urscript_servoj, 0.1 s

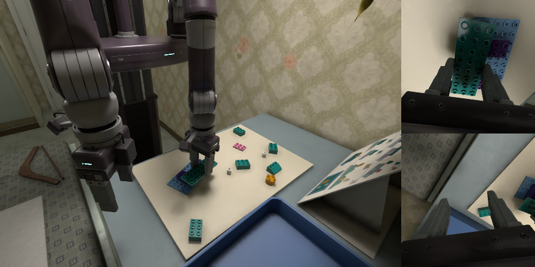R joints 7 51 13 91 0 25 -55, 486 -241 972, 0 0 -100, -74 67 0, 64. L joints -26 74 3 93 -2 10 132, 424 12 854, 2 0 -100, -97 -24 -2, 47. Torso joints 867. Base. Camera 794 -272 1269, -68 51 -53, 59 80 1
servoj([0.1222, 0.8969, 0.2202, 1.5916, 0.0060, 0.4306, -0.9584]) # right
rq_move(81) # right
servoj([-0.4545, 1.2857, 0.0540, 1.6157, -0.0344, 0.1688, 2.2965]) # left
rq_move(128) # left
set_torso([0.867])
set_base([0.000, 0.000, 0.0000])

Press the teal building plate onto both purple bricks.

servoj([-0.5062, 1.2572, 0.1063, 1.6969, -0.0283, 0.0731, 2.4393]) # left
rq_move(155) # left
set_base([0.000, 0.000, -0.0001])
